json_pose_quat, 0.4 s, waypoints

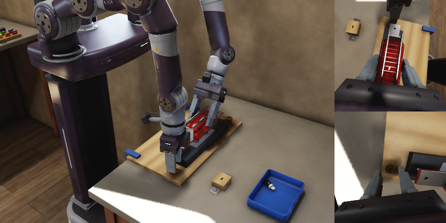R 429 -144 56, -1 1 -100, -31 95 1, 40. L 412 28 111, 0 -55 -83, -100 -1 1, 55. Base. Camera 903 -773 723, -52 67 -53, 80 60 -3
{"right": {"position": [0.429, -0.144, 0.056], "rotation": [0.006, 0.157, -0.988, -0.004], "gripper": 0.040}, "left": {"position": [0.412, 0.028, 0.111], "rotation": [0.206, 0.682, -0.673, 0.200], "gripper": 0.055}, "base": [0.000, 0.000, 0.000]}

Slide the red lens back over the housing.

{"right": {"position": [0.429, -0.143, 0.056], "rotation": [0.005, 0.156, -0.988, -0.003]}, "left": {"position": [0.412, 0.028, 0.100], "rotation": [0.208, 0.679, -0.676, 0.199], "gripper": 0.044}}
